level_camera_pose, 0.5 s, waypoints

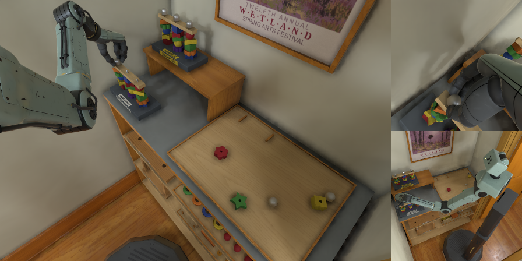R -339 501 815, 1 100 3, 51 -3 86, 19, tips 20 38 148, 31 76 150, 8 75 149, -13 52 68. Base. Camera 678, 0 76 64, 100 0 0
R415625454501600503551497586019t500500500i500500500m500500500r500500500 B500500500

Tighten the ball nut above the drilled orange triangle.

R415625454501600503540497591021t500498500i500501500m500501500r500499500
